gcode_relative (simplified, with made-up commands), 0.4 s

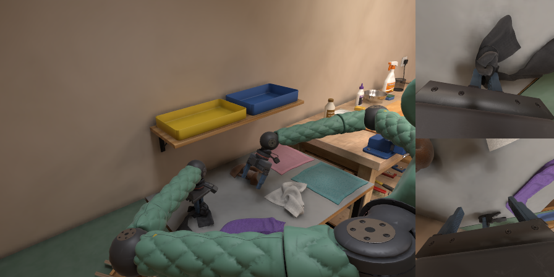R 740 -71 104, 5 50 -87, -100 9 0, 100. L 806 189 32, 0 2 -100, -24 97 2, 13. Camera -48 678 856, 75 -50 -43, -57 -82 -6

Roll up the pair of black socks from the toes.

T1 G91 G1 X0.0 Y-0.6 Z0.0
T2 G91 G1 X2.1 Y-7.1 Z-0.3 A0.0 B0.0 C0.0 S6.6
